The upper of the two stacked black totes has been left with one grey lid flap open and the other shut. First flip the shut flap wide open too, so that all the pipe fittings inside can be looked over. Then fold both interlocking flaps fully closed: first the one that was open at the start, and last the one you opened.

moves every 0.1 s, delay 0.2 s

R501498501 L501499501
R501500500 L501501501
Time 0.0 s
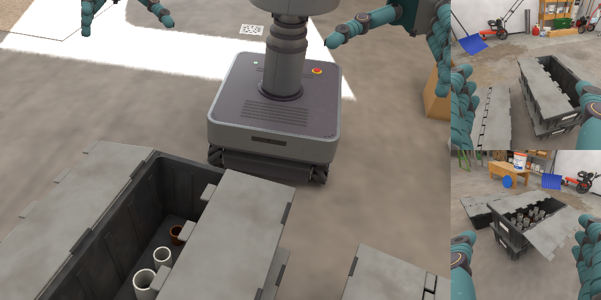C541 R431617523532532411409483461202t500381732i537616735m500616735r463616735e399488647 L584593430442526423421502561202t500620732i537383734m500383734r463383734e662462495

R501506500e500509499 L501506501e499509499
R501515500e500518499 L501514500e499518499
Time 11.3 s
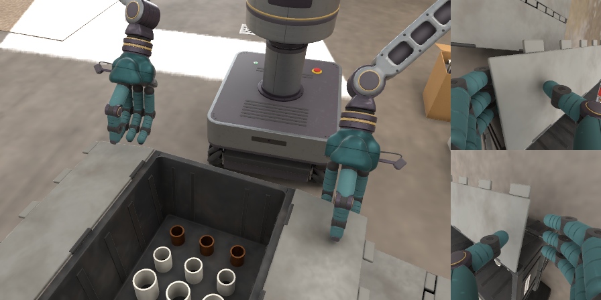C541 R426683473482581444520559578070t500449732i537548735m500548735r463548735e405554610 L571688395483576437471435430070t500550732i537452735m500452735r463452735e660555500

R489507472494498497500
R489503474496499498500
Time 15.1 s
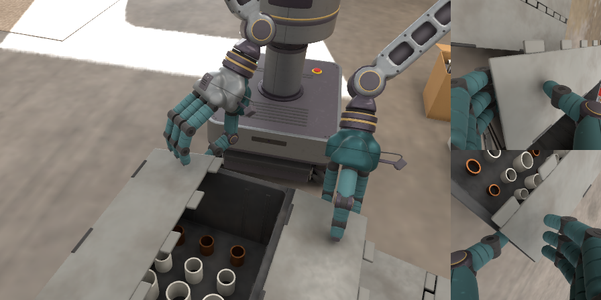C541 R482671442457582462428443461069t500450732i537547735m500548735r463547735e468510515 L571688395483576437471435430070t500550732i537452735m500452735r463452735e660555500

R502500511505497496500e492495504
R502497506503498497500e493500503
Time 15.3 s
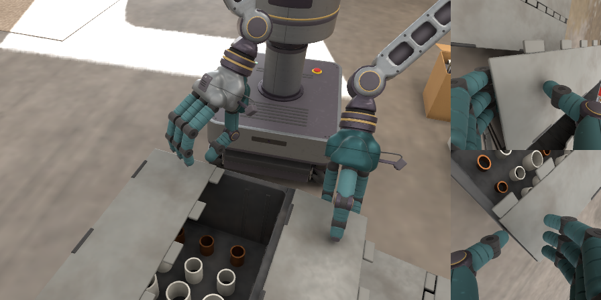C541 R484672444461585465428448455071t500449732i537547735m500548735r463547735e467508516 L571688395483576437471435430070t500550732i537452735m500452735r463452735e660555500

R501499504e497503501
hold
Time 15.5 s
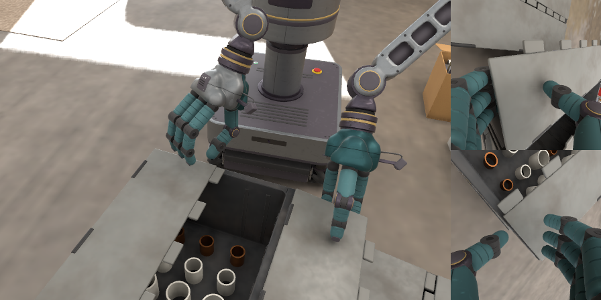C541 R484672446464587467428451451071t500449732i537547735m500548735r463547735e465506517 L571688395483576437471435430070t500550732i537452735m500452735r463452735e660555500

hold
hold
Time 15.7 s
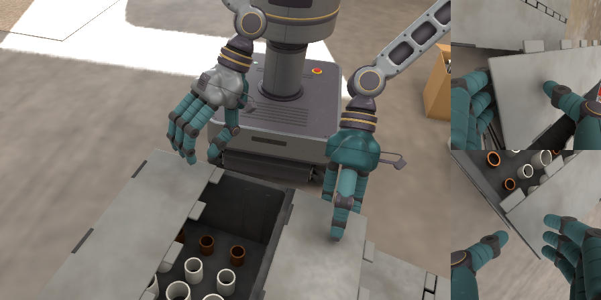C541 R484672446464588467428452451071t500449732i537547735m500548735r463547735e464506517 L571688395483576437471435430070t500550732i537452735m500452735r463452735e660555500

hold
R498498501
hold
R498498501
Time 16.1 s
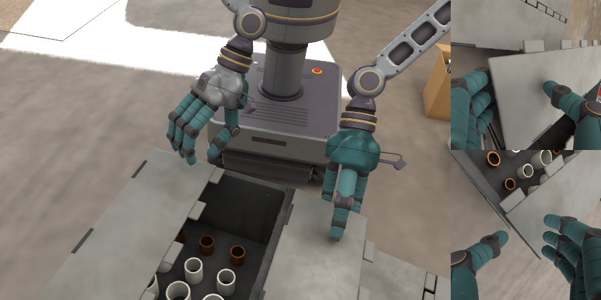C541 R484672446464588467427452451071t500449732i537547735m500548735r463547735e464506517 L571688395483576437471435430070t500550732i537452735m500452735r463452735e660555500

hold
hold
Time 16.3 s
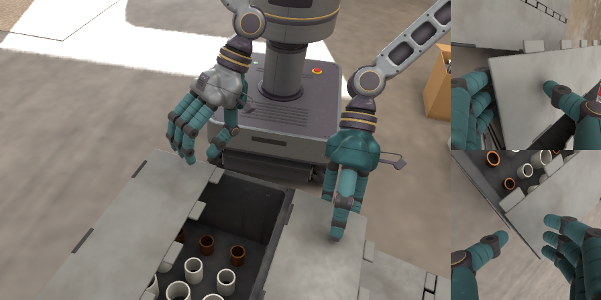C541 R484672446464588467427452451071t500449732i537547735m500548735r463547735e464506518 L571688395483576437471435430070t500550732i537452735m500452735r463452735e660555500

hold
R494494505501501500500t500495500i500506500m500506500r500506500 L500491500500502499500
R488489509502501499500t500489500i500512500m500511500r500512500 L500483500501503497500
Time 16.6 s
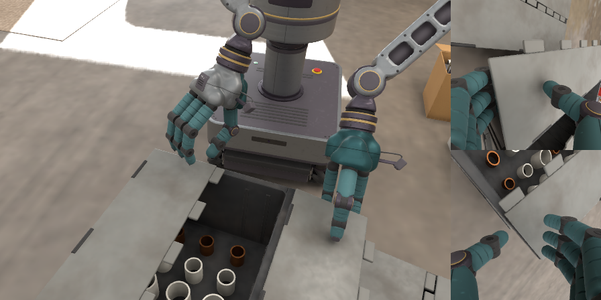C541 R484672446464588467427452451071t500449732i537547735m500548735r463547735e464506518 L571688395483576437471435430070t500550732i537452735m500452735r463452735e660555500

R481482513502501498500t500485500i500516500m500516500r500516500 L500474501501505496500
R477479516502501497500t500482500i500518500m500517500r500517500 L498470502501506495500
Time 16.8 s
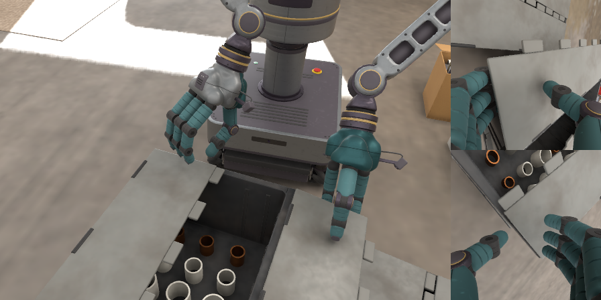C541 R482671448464588469427453451076t500447732i537550735m500551735r463550735e464505518 L571686395483576437470435430070t500550732i537452735m500452735r463452735e660554499

R472476519502500497500t500481500i500518500m500518500r500518500 L498466503501507493500
R468474522502500496500t500481500i500518500m500518500r500518500e470474523 L495464504502508492500
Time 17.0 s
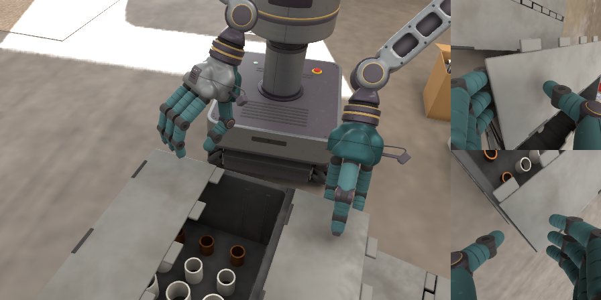C541 R479668450465589470426454451095t500438732i537561735m500561735r463561735e460501520 L571682396483576438465436431070t500550732i537451735m500452735r463452735e661549498

R464472524502500497500t500481500i500518500m500518500r500518500e469470527 L492463505502509490500
R462471526502499497500t500481500i500518500m500518500r500518500e471468529 L490465507501509489500i500503499
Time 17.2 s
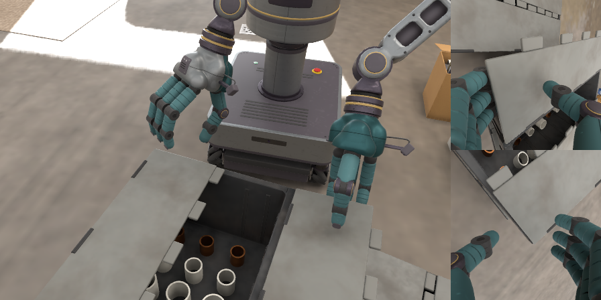C541 R473663454467590470425456450118t500426732i537572735m500572735r463572735e455495523 L571675396483577439459438433070t500550732i537450735m500452735r463452735e661541496

R460469528502498498500t500482500i500517500m500518500r500518500e473466531 L485466508501510488500r500502500
R459468530502498498500t500483500i500517500m500517500r500517500e474465534 L482467509502511487500i500501500
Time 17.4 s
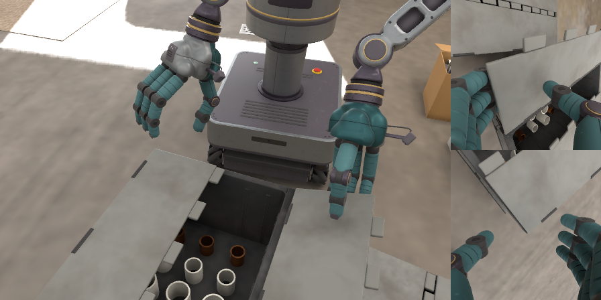C541 R466658459469591471425458449140t500415732i537584735m500584735r463584735e449489529 L569668397484578440451441436070t500550732i537452735m500452735r463450735e660532493

R459469531501498498500t500483500i500516500m500516500r500516500 L477468509502511485500i500499500r500504499
R459470531501498499500t500482500i500512500m500512500r500512500 L475470510502511484500r500505499
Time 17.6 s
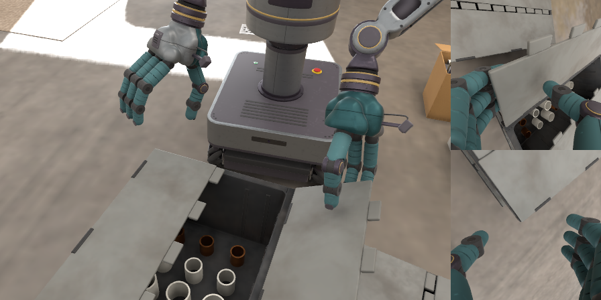C541 R458651465471591471425460447163t500404732i537595735m500595735r463595735e443482536 L566662399486579440442445440070t500550732i537453734m500452735r463449735e656524490

R459471530500497500500t500488501i500510500m500510500r500511500 L472473510502512484500r500506498
R461471529500496500500i500509499m500509499r500509499e485470536 L471476510503512484500
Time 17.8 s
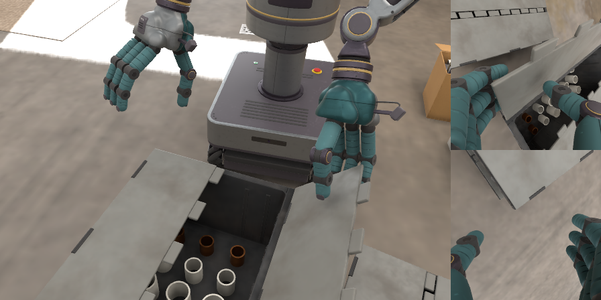C541 R450645471473592470426461446184t500394733i537606735m500606735r463606735e437474544 L562657401490580441432451446070t500550732i537453734m500452735r463449735e650515487

R463473529500496500500t500494499e487472535 L467479512503512484500r500505499
R465475528500496500500t500496499i500503500m500503500e491474532 L463482513504513484500e447480494
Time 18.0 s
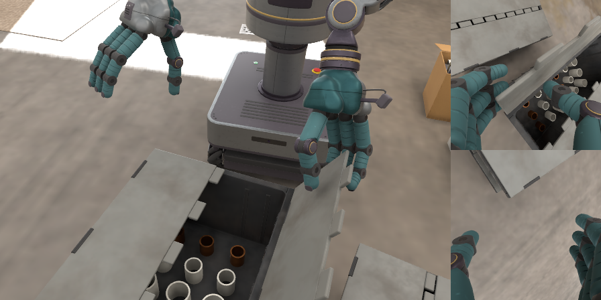C541 R442640477474591469427460444199t500385733i537612735m500612735r463613735e434466552 L557652402493581442422459452070t500550732i537452734m500452735r463451734e641507485

R469479525500496501500e495478527 L462486515504514484500
R473481522501497501500e497482523 L462491517504514483500
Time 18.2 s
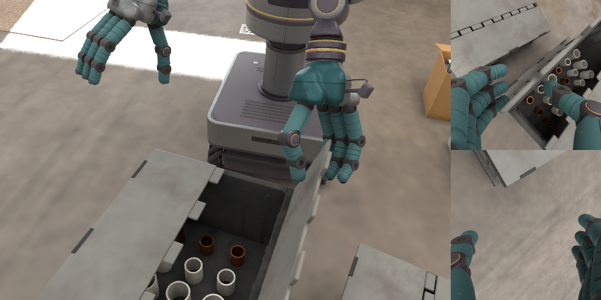C541 R434634483475591468429460442202t500383733i537616734m500616734r463616735e430460561 L550648405497583444414469459070t500550732i537452734m500452735r463452734e631501484

R480484517501498501500e499486517 L464496519504515483500
R484487513500498501500e500489512 L465501521504517482500
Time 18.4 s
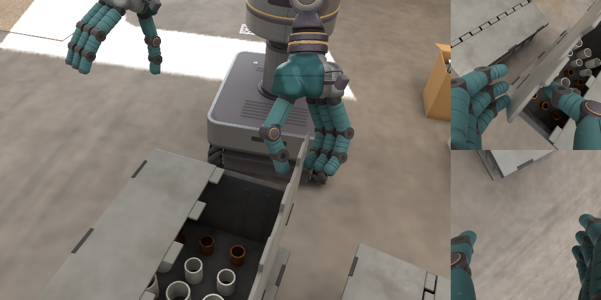C541 R428631488476591466432459439202t500381732i537617735m500617735r463617734e429455568 L543646408501584446407480468070t500550732i537452734m500452735r463454734e622498483

R492493508e501495504 L468509523505518480500r500499500
Re502500497 L468515524505518479500r500498500
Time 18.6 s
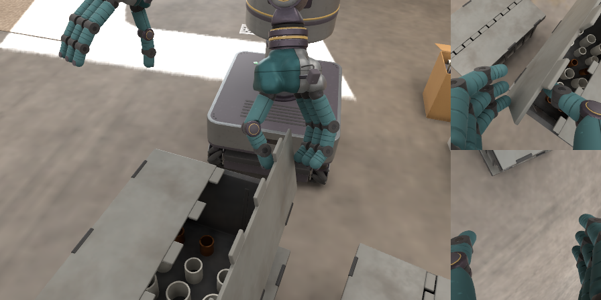C541 R424628491476591466433460438202t500381732i537617735m500617735r463617734e428452573 L535646412505585447403493478070t500550732i537452734m500452735r463455734e611496483

L468523523505518479500
L470529522505518480500
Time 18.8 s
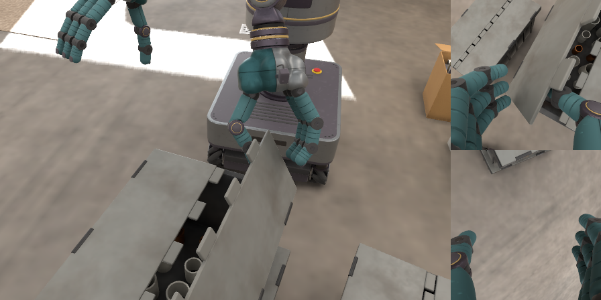C541 R422627493476591466433459438202t500381732i537617735m500617735r463617734e428450575 L529648416511586449401508491070t500551732i537452734m500452735r463454734e600496483

L473533520505518481500
R501498501 L477535518504518482500
